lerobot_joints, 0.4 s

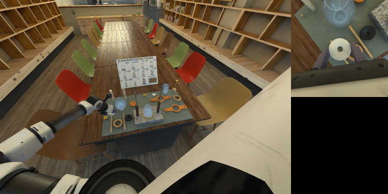R joints -55 92 107 113 103 49 -18, 753 -62 847, 31 -29 -90, -70 -72 0, 56. Torso joints 671. Base. Head -32 46. Camera 238 -42 1463, 59 -37 -72, -53 -85 0
{"j1.pos": -55.3, "j2.pos": 92.1, "j3.pos": 107.0, "j4.pos": 113.0, "j5.pos": 102.8, "j6.pos": 49.4, "j7.pos": -17.7, "grip.pos": 50, "t1.pos": 670.8, "forward.pos": 0.0, "left.pos": 0.0, "turn_left.pos": 0.0, "pan.pos": -31.9, "tilt.pos": 46.2}

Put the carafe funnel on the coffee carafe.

{"j1.pos": -55.5, "j2.pos": 95.7, "j3.pos": 103.3, "j4.pos": 129.0, "j5.pos": 108.5, "j6.pos": 54.7, "j7.pos": -35.2, "grip.pos": 42, "t1.pos": 670.8, "forward.pos": 0.0, "left.pos": 0.0, "turn_left.pos": 0.0, "pan.pos": -31.9, "tilt.pos": 46.2}
